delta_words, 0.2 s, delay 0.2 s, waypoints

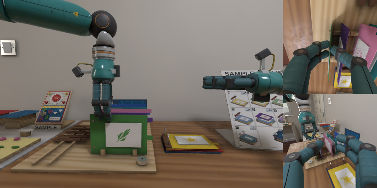R 192 -1 392, -92 0 39, 39 0 92, 26, tips 0 -22 146, 12 21 147, -12 21 147. L -98 85 377, 1 100 0, 3 0 100, 0, tips 0 9 146, 12 -7 147, -12 -7 147. Base. Head 36 4. Camera 213, 0 8 100, 100 0 0

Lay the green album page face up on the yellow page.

R right 0 open 1t500500500i500500500m500500500 L up 49 near 1t500487493i500510495m500509495 B500500500
